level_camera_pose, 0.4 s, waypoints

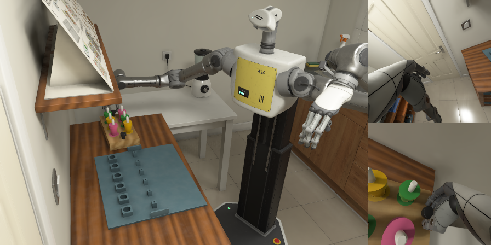R -426 953 1808, 25 97 0, -97 25 3, 35, tips 14 25 134, 26 76 135, 7 76 135, -11 45 69. L 385 474 786, 0 100 0, 73 0 68, 104, tips 9 10 133, 25 -112 135, 7 -113 135, -11 -113 131. Base. Camera 1901, 1 49 87, 100 -2 0
R393738702525597500403525503035t500500500i500500500m500500500r500500500 L596619447500600500573500568104t500500500i500500500m500500500r500500500 B500500500

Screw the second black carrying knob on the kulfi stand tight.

R393738702520597513418524448023t501506500i500492500m500493500r500499501 L596619446500600500573500568104
